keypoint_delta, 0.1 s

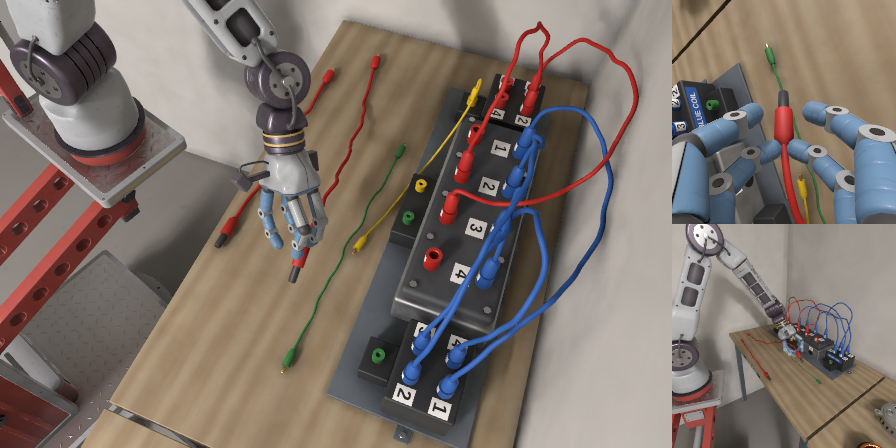R -58 721 421, 8 83 -55, -65 46 61, 33, tips 18 -25 146, 18 24 146, -18 10 144, -18 -10 144. Base. Camera 852, 0 85 53, 100 -1 0

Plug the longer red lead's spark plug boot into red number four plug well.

R513481491514503508522510523t500500500i500501500m500482491r500519490 B500500500
